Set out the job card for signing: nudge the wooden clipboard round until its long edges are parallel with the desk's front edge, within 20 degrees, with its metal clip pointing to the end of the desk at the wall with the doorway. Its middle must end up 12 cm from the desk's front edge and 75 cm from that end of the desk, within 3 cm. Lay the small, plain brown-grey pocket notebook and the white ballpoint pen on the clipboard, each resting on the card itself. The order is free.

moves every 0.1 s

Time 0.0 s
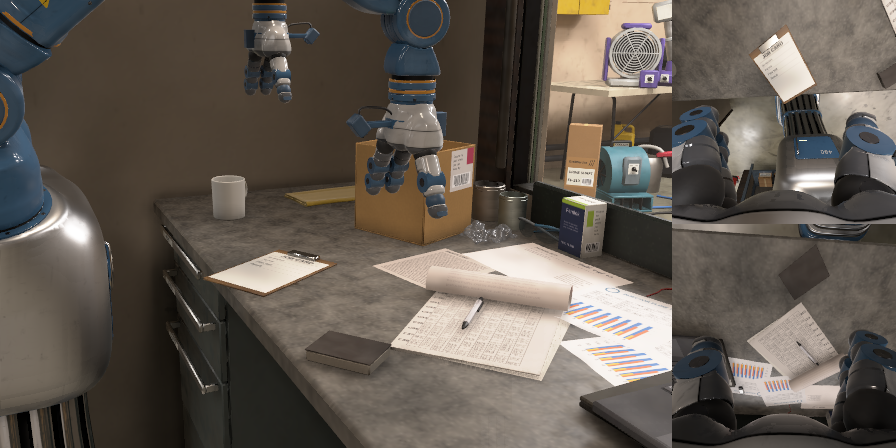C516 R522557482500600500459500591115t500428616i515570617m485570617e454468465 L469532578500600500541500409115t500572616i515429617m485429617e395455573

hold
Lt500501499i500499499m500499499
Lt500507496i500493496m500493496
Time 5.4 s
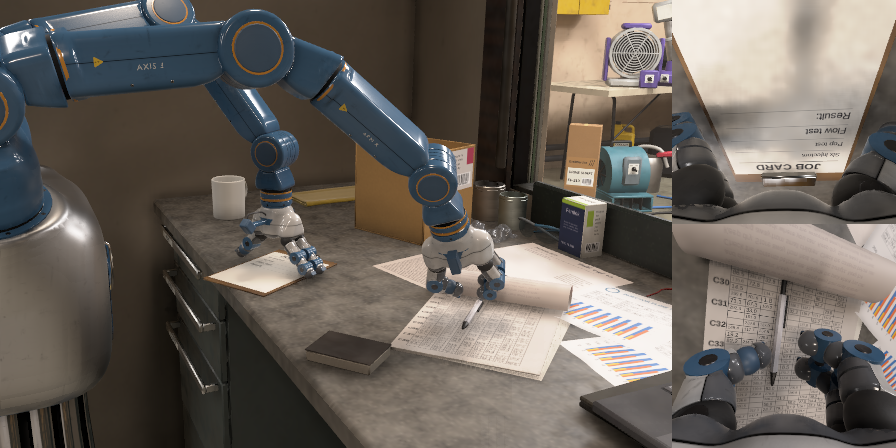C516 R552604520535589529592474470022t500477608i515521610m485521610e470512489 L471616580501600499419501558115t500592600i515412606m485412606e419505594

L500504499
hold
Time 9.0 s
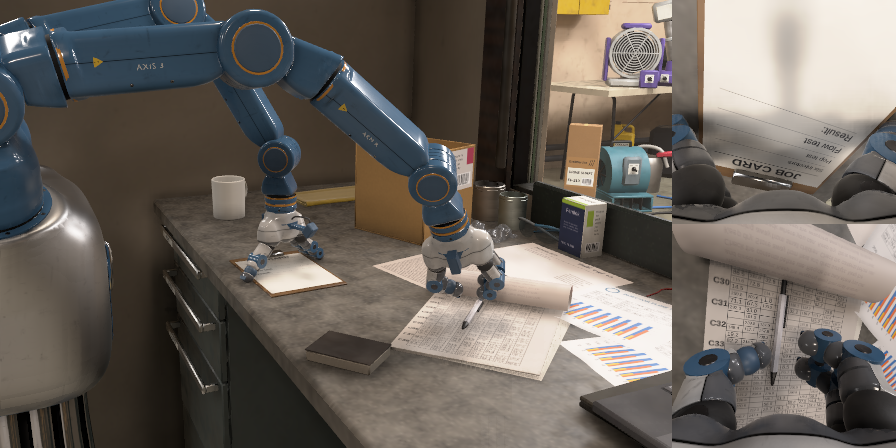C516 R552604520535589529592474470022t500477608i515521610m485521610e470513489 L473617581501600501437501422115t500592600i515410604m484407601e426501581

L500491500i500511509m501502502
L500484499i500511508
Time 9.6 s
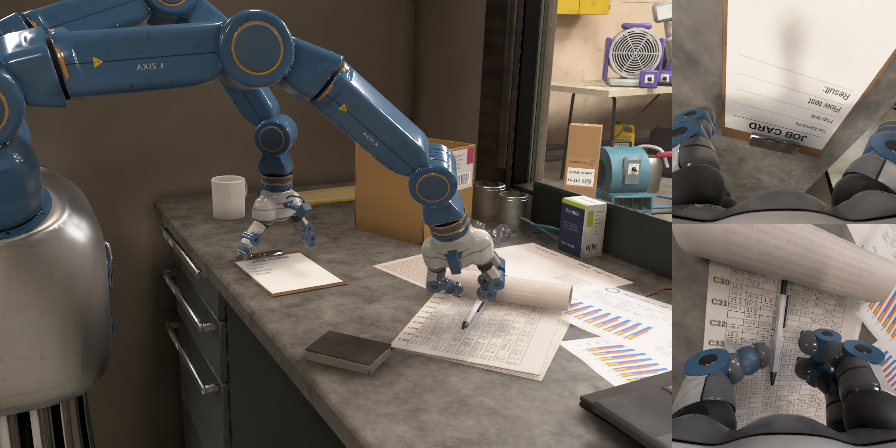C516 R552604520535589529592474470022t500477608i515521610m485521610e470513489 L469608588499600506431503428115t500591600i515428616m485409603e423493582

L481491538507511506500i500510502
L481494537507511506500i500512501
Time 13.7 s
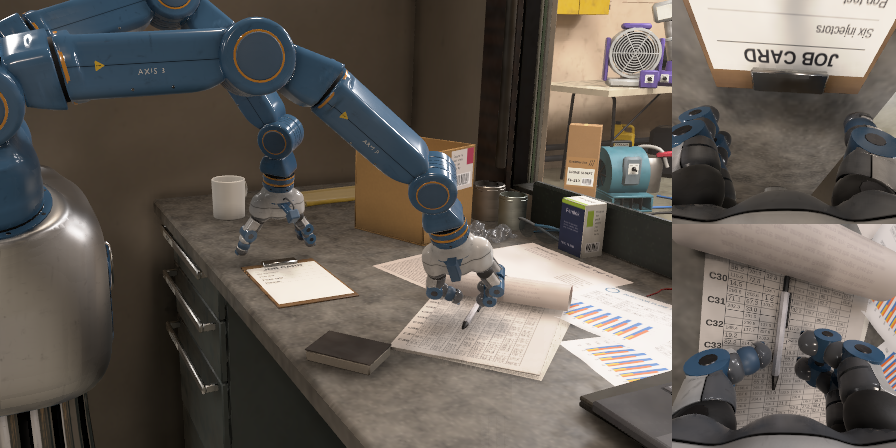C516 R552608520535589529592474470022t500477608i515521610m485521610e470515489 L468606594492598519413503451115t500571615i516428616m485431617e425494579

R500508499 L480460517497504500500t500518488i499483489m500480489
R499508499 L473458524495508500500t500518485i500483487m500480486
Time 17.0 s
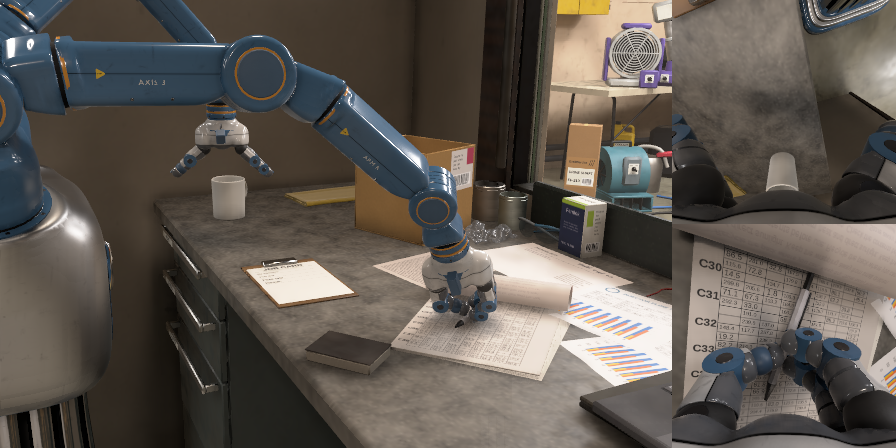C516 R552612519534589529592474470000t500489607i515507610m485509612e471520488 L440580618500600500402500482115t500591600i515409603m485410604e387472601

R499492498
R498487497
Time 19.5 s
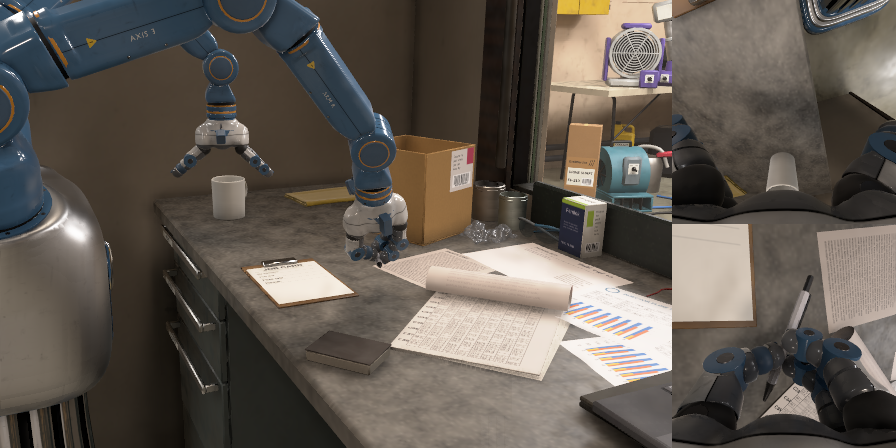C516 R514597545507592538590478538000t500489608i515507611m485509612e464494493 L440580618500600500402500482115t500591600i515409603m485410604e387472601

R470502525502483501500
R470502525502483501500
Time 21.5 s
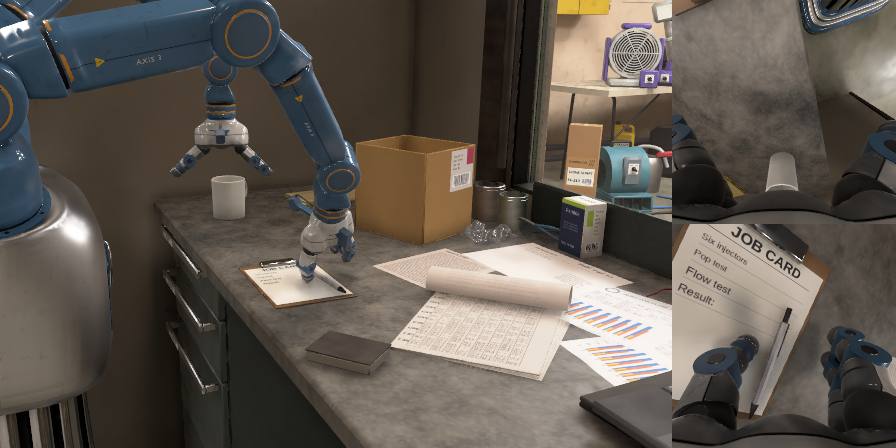C516 R492608564489589545567473570078t500457622i515558622m485558622e464504499 L440580618500600500402500482115t500591600i515409603m485410604e387472601

R498491490497503502500t500460486
R501479482496507502500t500470483
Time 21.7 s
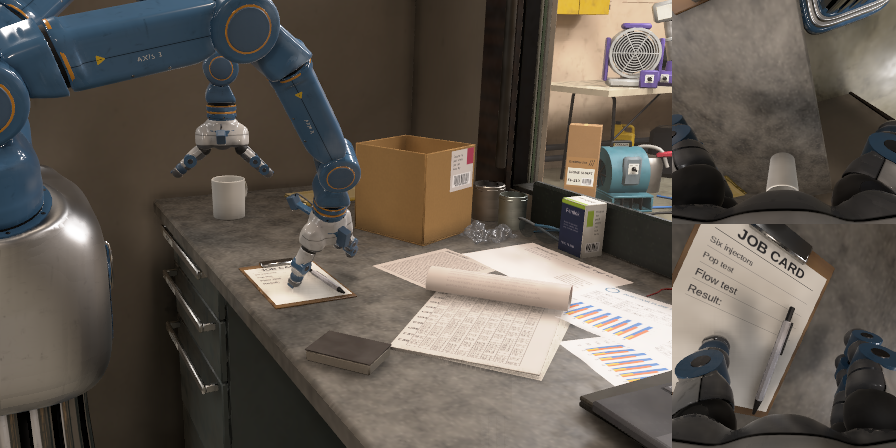C516 R492605561488590542569477568115t500425614i515568618m485569618e463498498 L440580618500600500402500482115t500591600i515409603m485410604e387472601

R503468471494513504500t500494497
R504468460492518506500t500505503
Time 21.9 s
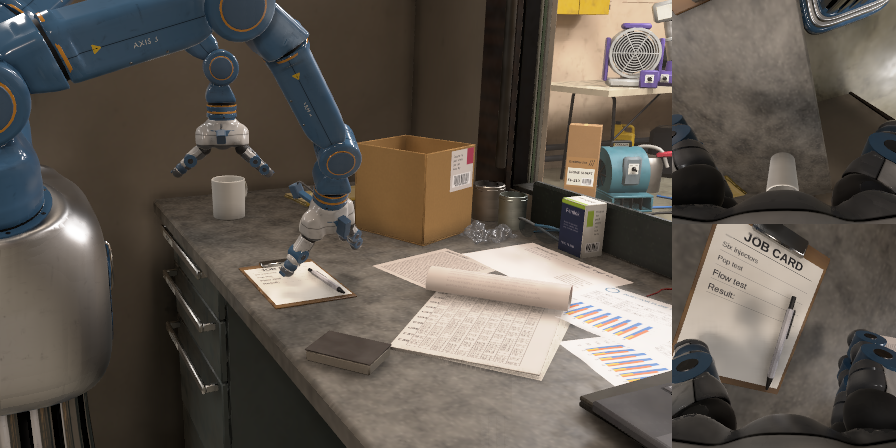C516 R493600556489591540575481564115t500418609i515570618m485570618e462494497 L440580618500600500402500482115t500591600i515409603m485410604e387472601

R507476449490523507500t500510507
R508486441488527508500
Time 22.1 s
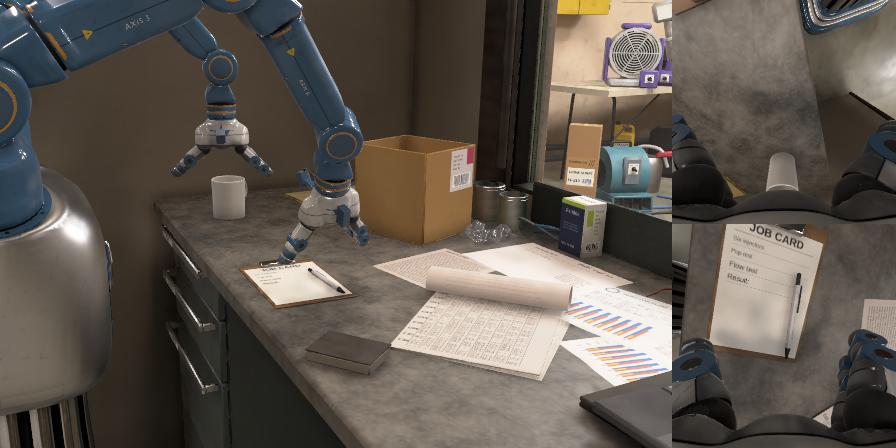C516 R494595546491593535585489551115t500424613i515570617m485570618e460486494 L440580618500600500402500482115t500591600i515409603m485410604e387472601

R508494437487529507500
R508499437487529506500
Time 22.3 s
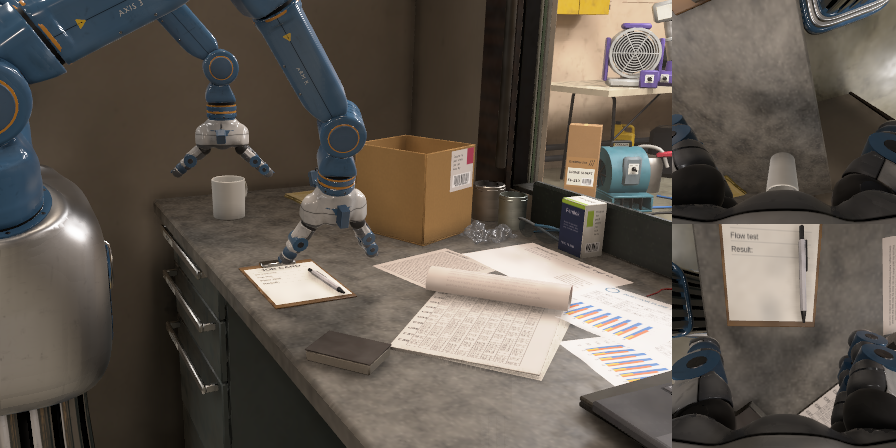C516 R496593532493596528595498532115t500427615i515570617m485570618e458481492 L440580618500600500402500482115t500591600i515409603m485410604e387472601

R508500437487530505500
R508501436487531504500
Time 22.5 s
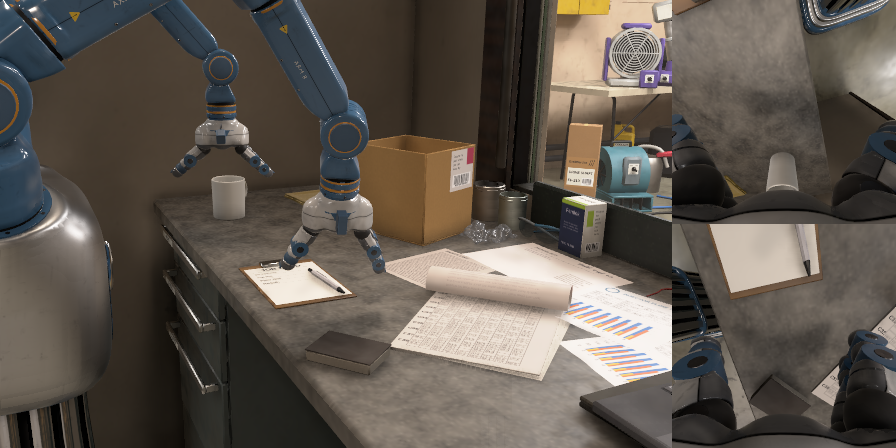C516 R498593518495598520599503510115t500427615i515570617m485570618e457479490 L440580618500600500402500482115t500591600i515409603m485410604e387472601

R508502437487530502500
R508503439488529501500e498500503
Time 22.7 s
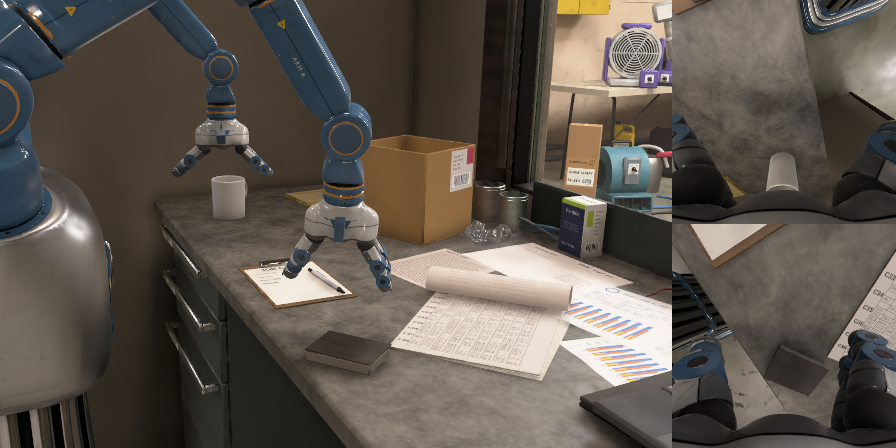C516 R500594505497599512599505486115t500428615i515570617m485570618e456478490 L440580618500600500402500482115t500591600i515409603m485410604e387472601

R507508446490526500500e502505503
R505514457492521499500e506511502
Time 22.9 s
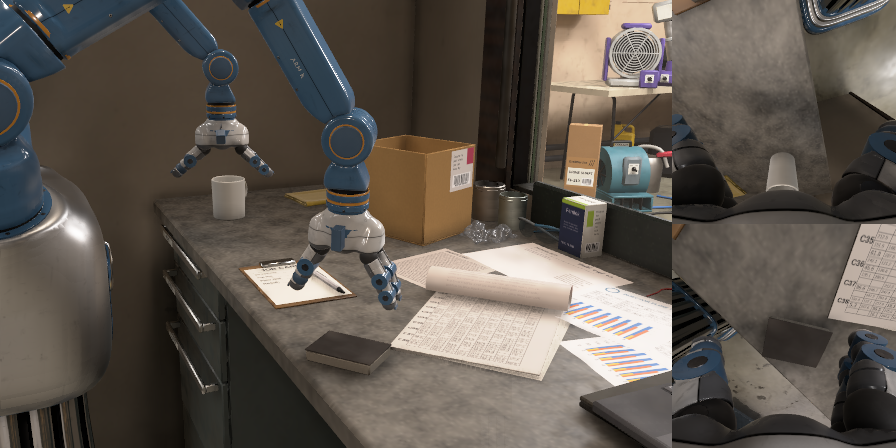C516 R502595493498600505594503466115t500428615i515570617m485570618e457479490 L440580618500600500402500482115t500591600i515409603m485410604e387472601

R503519473495513499500e508514502
R501520487497506500500e509515501
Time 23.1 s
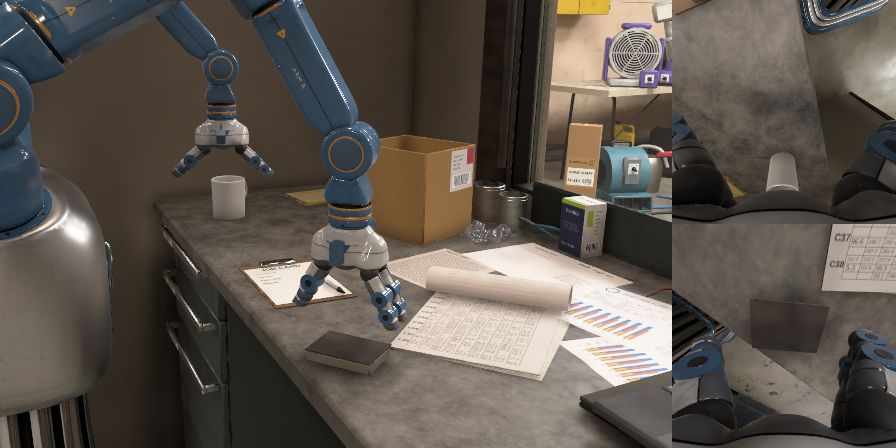C516 R503599486499600501590501456115t500428615i515570617m485570618e459482490 L440580618500600500402500482115t500591600i515409603m485410604e387472601

R500512496e505509501
Re501503501
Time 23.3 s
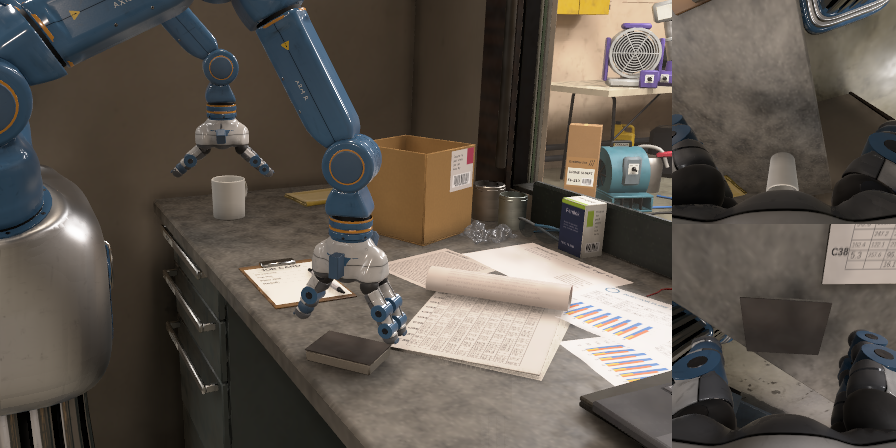C516 R503603485499600500589501454115t500428615i515570617m485570618e460484490 L440580618500600500402500482115t500591600i515409603m485410604e387472601

hold
hold
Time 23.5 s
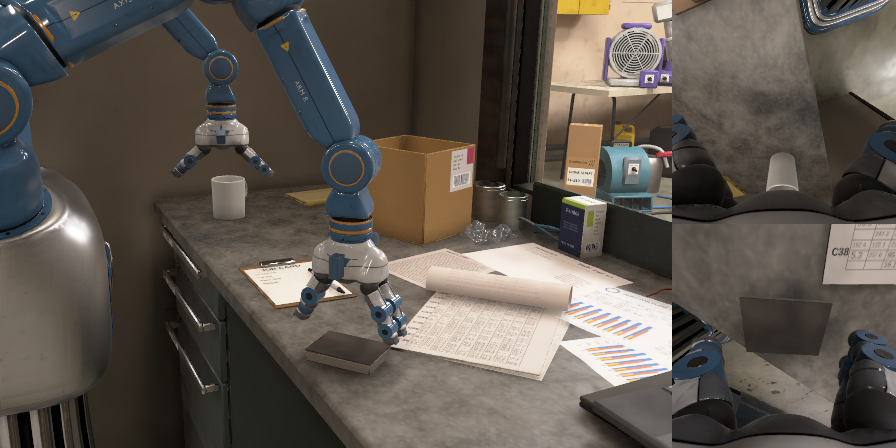C516 R503603485499600500589501454115t500428615i515570617m485570618e460484491 L440580618500600500402500482115t500591600i515409603m485410604e387472601

R501507501500500499500
R502515503
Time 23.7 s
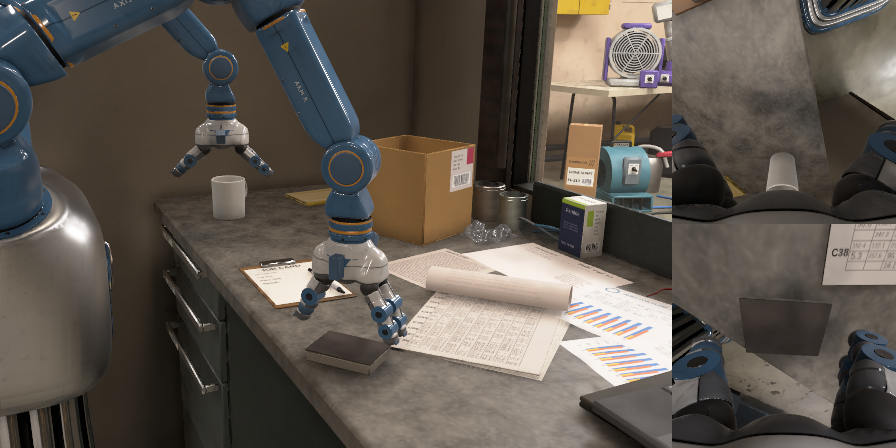C516 R503604485500600500589500454115t500428615i515570617m485570618e461485491 L440580618500600500402500482115t500591600i515409603m485410604e387472601

R501518502501501499500
R500518501
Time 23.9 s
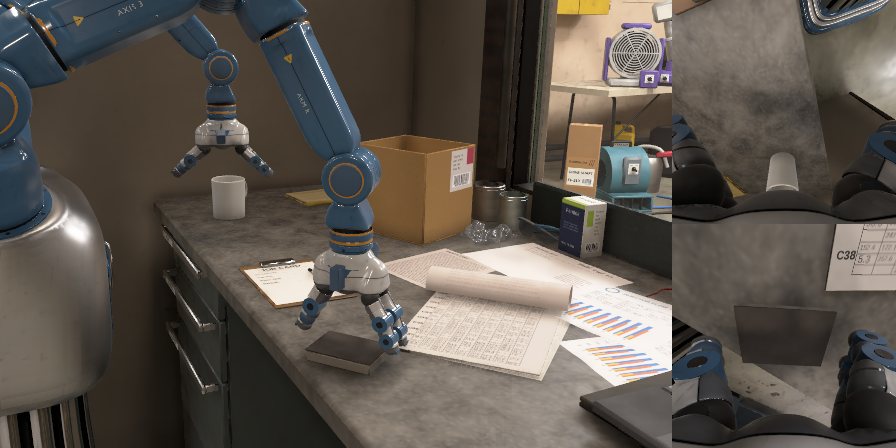C516 R503608486500600500589500454115t500428615i515570617m485570618e462488491 L440580618500600500402500482115t500591600i515409603m485410604e387472601

R500514500
R500510500
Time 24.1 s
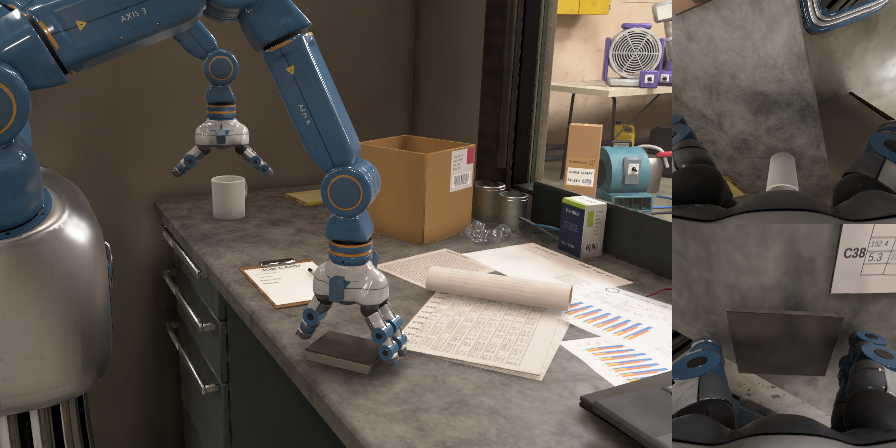C516 R503611486500600501588500453115t500428615i515570617m485570618e463491490 L440580618500600500402500482115t500591600i515409603m485410604e387472601

R499505500
R499502500
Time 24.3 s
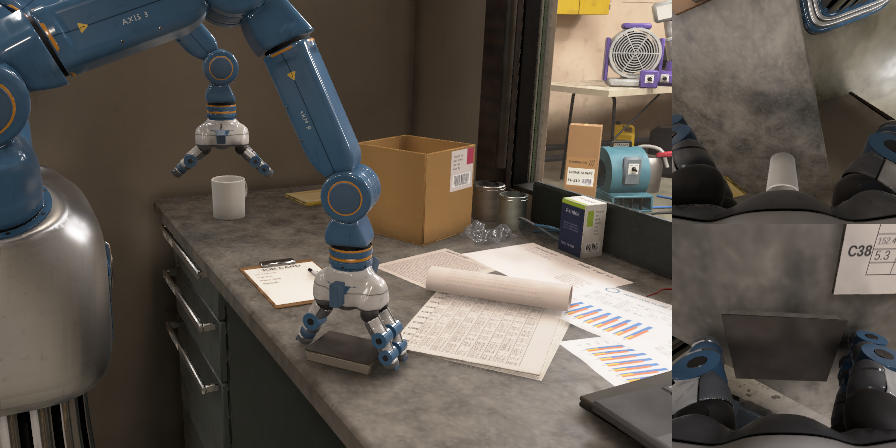C516 R503613486500600501588500453115t500428615i515570617m485570618e464492490 L440580618500600500402500482115t500591600i515409603m485410604e387472601

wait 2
R500499500t500502501i500497500m500497500
Rt500509501i500492500m500492500
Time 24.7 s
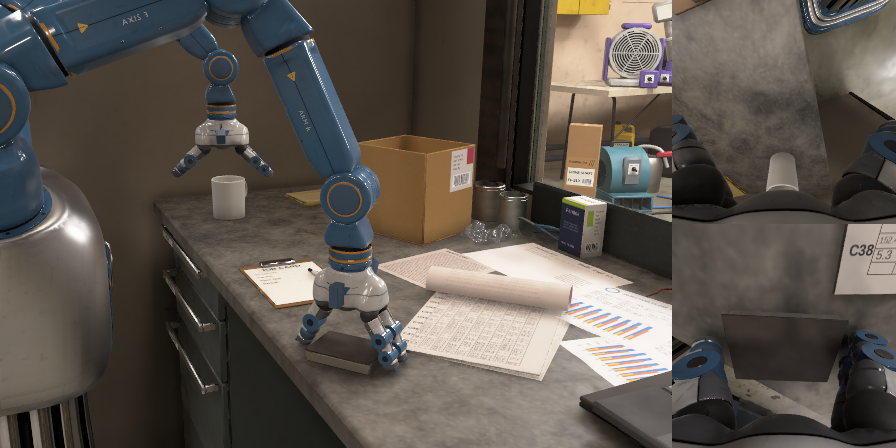C516 R503613486500600501588500453115t500428616i515569618m485570618e464492490 L440580618500600500402500482115t500591600i515409603m485410604e387472601

Rt500512501i500488500m500489500
Rt500511499i500489499m500490499
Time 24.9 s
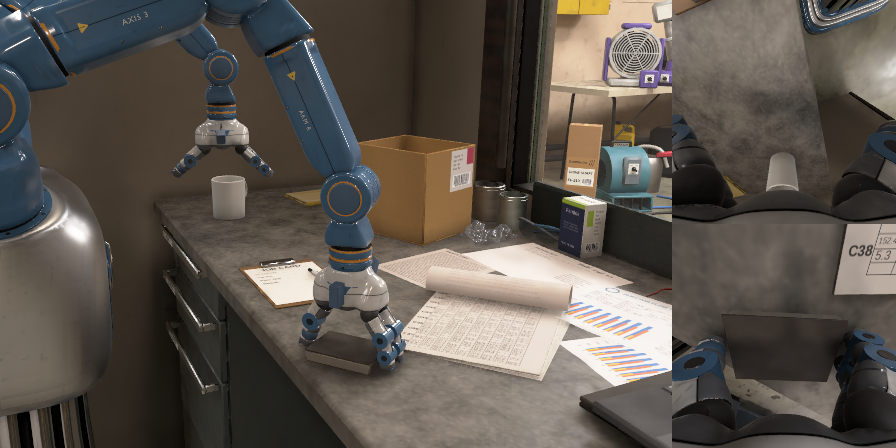C516 R503613486500600501589500453106t500435617i515563618m485563618e464492490 L440580618500600500402500482115t500591600i515409603m485410604e387472601

Rt500509499i500495500m500491499
Rt500499499i500501499m500502499
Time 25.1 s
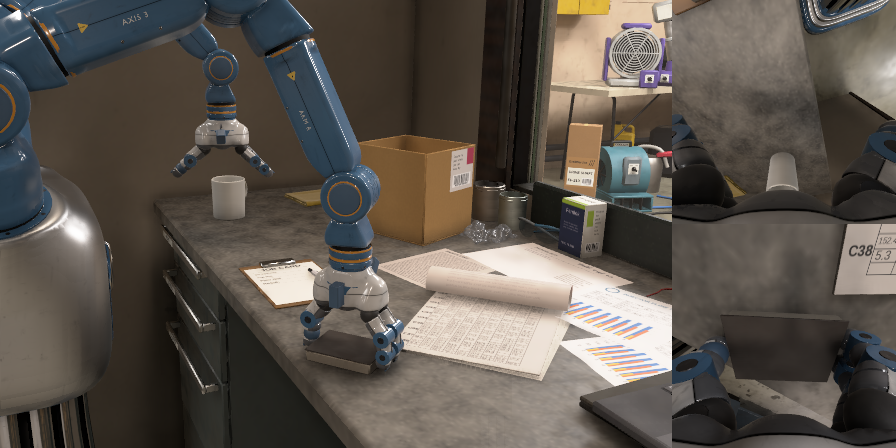C516 R503613486500600501589500453098t500438616i515559617m485559617e464492490 L440580618500600500402500482115t500591600i515409603m485410604e387472601

Rt500501501i500498501m500500501
Rt500505502i500494501m500496501
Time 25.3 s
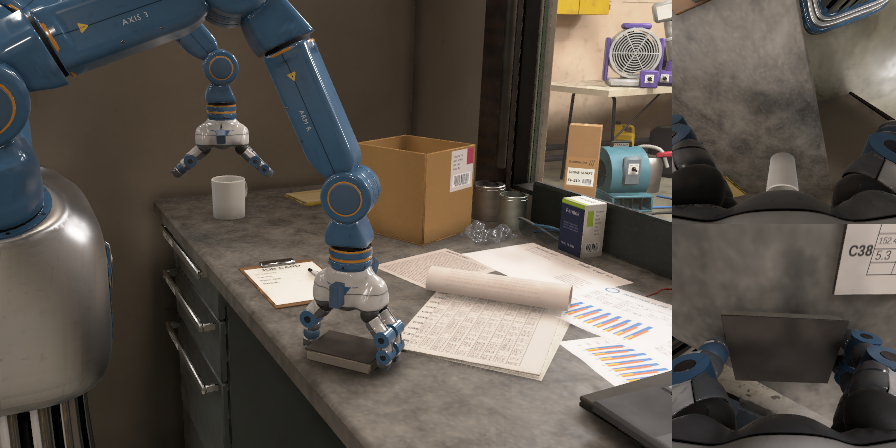C516 R503613486500600501589500453100t500438616i515560617m485561617e464492490 L440580618500600500402500482115t500591600i515409603m485410604e387472601

Rt500510503i500491502m500492502
Rt500509502
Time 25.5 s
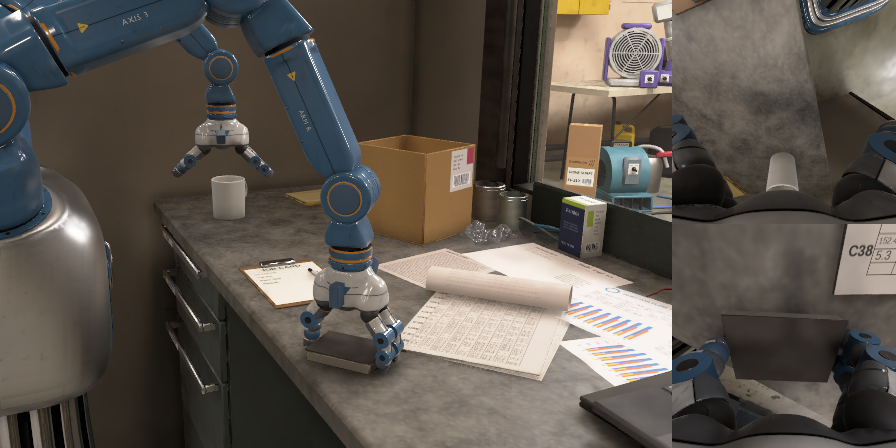C516 R503613486500600501589500453098t500439617i515559618m485559618e464492490 L440580618500600500402500482115t500591600i515409603m485410604e387472601

Rt500510501i500491501m500492501
hold
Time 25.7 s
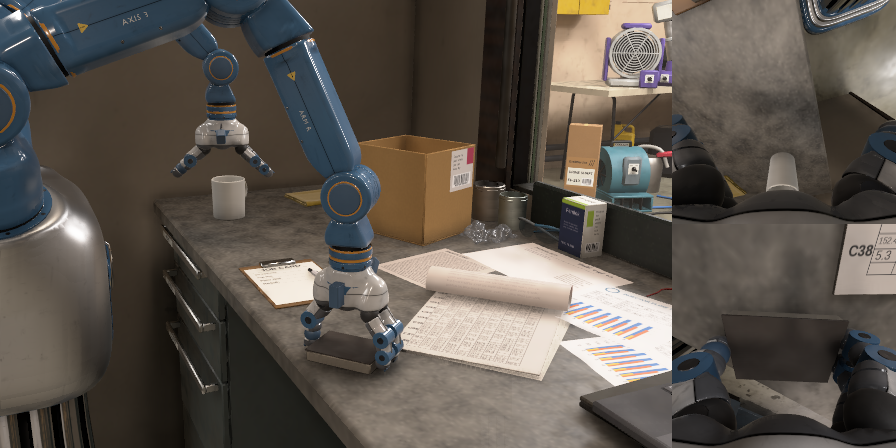C516 R503613486500600501589500453097t500439617i515558618m485559618e464492490 L440580618500600500402500482115t500591600i515409603m485410604e387472601

hold
hold
hold
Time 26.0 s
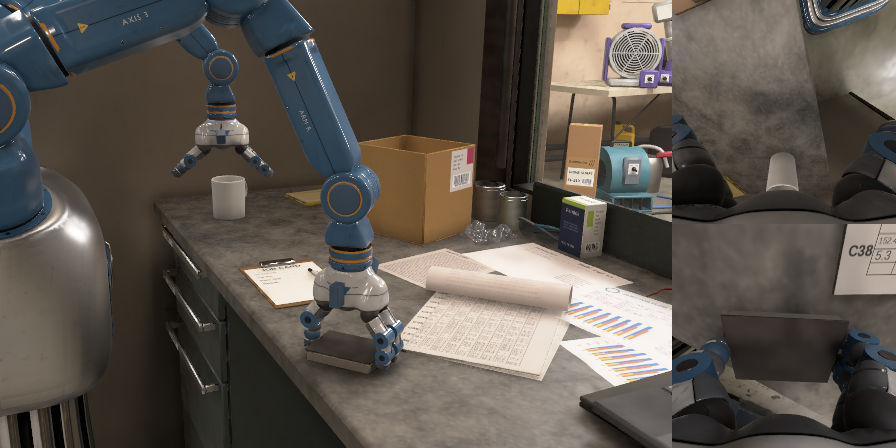C516 R503613486500600501589500453096t500439616i515558618m485558618e464492490 L440580618500600500402500482115t500591600i515409603m485410604e387472601

R499491503
R498482506500501500500
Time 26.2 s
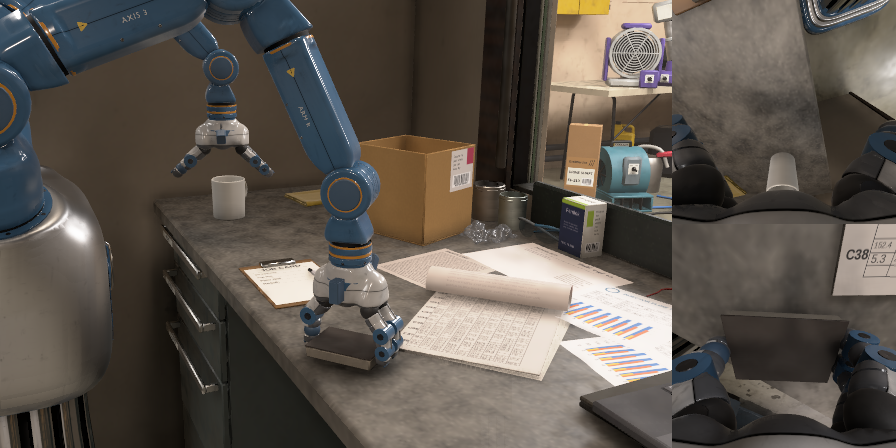C516 R503610487501600501588500453096t500439616i515558618m485558618e463491491 L440580618500600500402500482115t500591600i515409603m485410604e387472601

R495474511500503500500
R493471517499505500500
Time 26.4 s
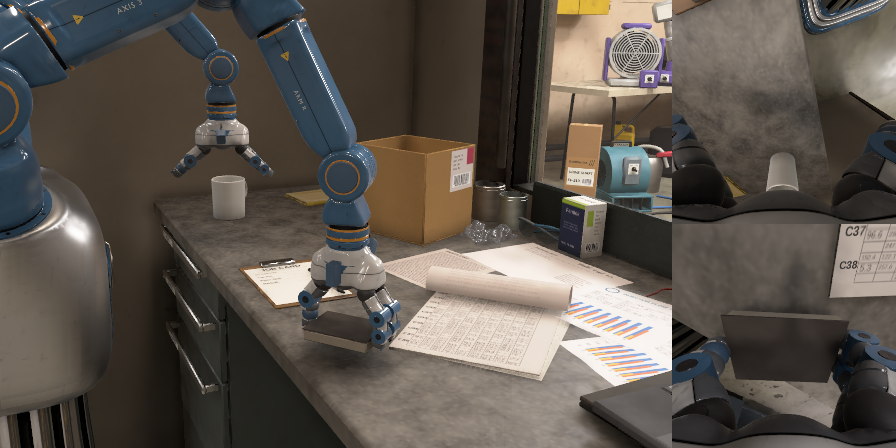C516 R502603491501600500587500450096t500439616i515558618m485558618e458484494 L440580618500600500402500482115t500591600i515409603m485410604e387472601

R489473528499508500500
R486479537500511500500
